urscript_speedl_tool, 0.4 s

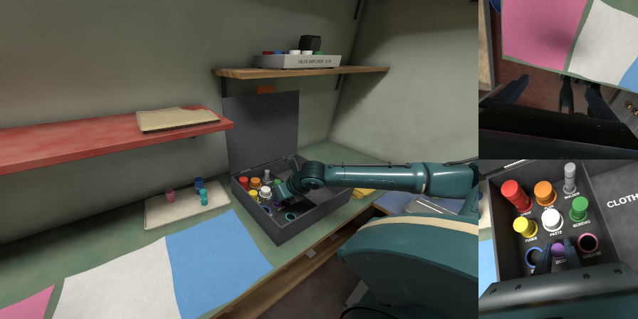R 141 434 478, -26 82 51, 89 0 46, 23. L -390 288 15, 0 100 0, 84 0 55, 110. Base. Head -33 30. Camera 498, 0 50 87, 100 0 0

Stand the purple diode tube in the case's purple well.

speedl(in_tool([-0.009, 0.000, 0.013, 0.00, 0.00, 0.00]), a=5) # right
rq_move(215) # right
speedl(in_tool([0.000, 0.000, 0.000, 0.00, 0.00, 0.00]), a=5) # left
rq_move(0) # left
set_base([0.000, 0.000, 0.000])
set_head([0.00, 0.00])
